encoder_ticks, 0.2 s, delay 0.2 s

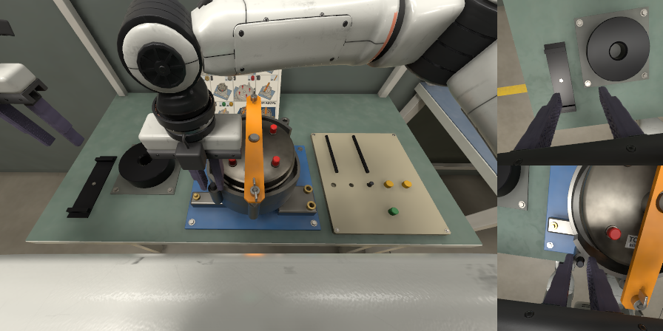R joints 99 1 -88 102 99 -90 102, 315 75 182, 0 0 -100, -1 -100 0, 22. L joints 92 75 -82 99 92 -100 23, 425 437 192, 0 0 -100, -1 -100 0, 60. Torso joints 339. Base. Head 0 57. Camera 140 0 521, 54 0 -84, 0 -100 0
3172,2054,1045,3209,3175,1026,3208,22,3096,2906,1120,3171,3097,905,2310,60,339,0,0,2048,2047,2700

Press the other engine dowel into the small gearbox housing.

3207,2126,1101,3246,3228,974,3186,28,3096,2906,1120,3171,3097,905,2311,60,339,0,0,2048,2048,2700
